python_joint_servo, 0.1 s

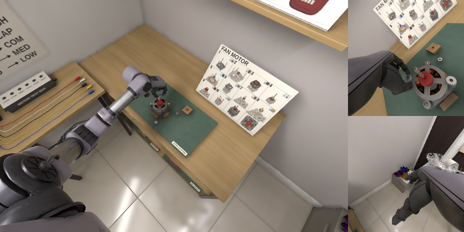R joints -3 7 135 -21 -100 67, 402 -362 246, 31 13 -94, 38 -92 0, 96, tips 15 -12 123, 26 105 124, 5 106 125, -16 106 122, -40 102 103. L joints 8 33 91 41 -64 -13, 519 446 102, -1 0 -100, -98 22 1, 11, tips 14 -28 124, 22 -64 125, 5 -44 69, -11 -41 61, -27 -38 56. Torso joints 480. Base. Head 43 63. Camera 206 43 833, 33 31 -89, 68 -73 0
right.servo_j([-0.051, 0.123, 2.350, -0.370, -1.749, 1.163])
right.gripper.move(0.096)
right.move_thumb(0.015, -0.012, 0.123)
right.move_index(0.026, 0.105, 0.124)
right.move_middle(0.005, 0.106, 0.125)
right.move_ring(-0.016, 0.106, 0.122)
right.move_little(-0.040, 0.102, 0.103)
left.servo_j([0.148, 0.572, 1.591, 0.719, -1.117, -0.232])
left.gripper.move(0.011)
left.move_thumb(0.014, -0.028, 0.124)
left.move_index(0.022, -0.064, 0.125)
left.move_middle(0.005, -0.044, 0.069)
left.move_ring(-0.011, -0.041, 0.061)
left.move_little(-0.027, -0.038, 0.056)
torso.move(0.480)
base.move(0.000, 0.000, 0.000)
head.move(0.754, 1.101)

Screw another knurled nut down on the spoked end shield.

right.servo_j([-0.052, 0.127, 2.350, -0.368, -1.749, 1.165])
left.servo_j([0.112, 0.460, 1.648, 0.324, -1.120, 0.240])
left.move_thumb(0.015, -0.029, 0.124)
left.move_index(0.022, -0.065, 0.125)
left.move_middle(0.005, -0.044, 0.074)
left.move_ring(-0.011, -0.040, 0.066)
left.move_little(-0.027, -0.038, 0.059)
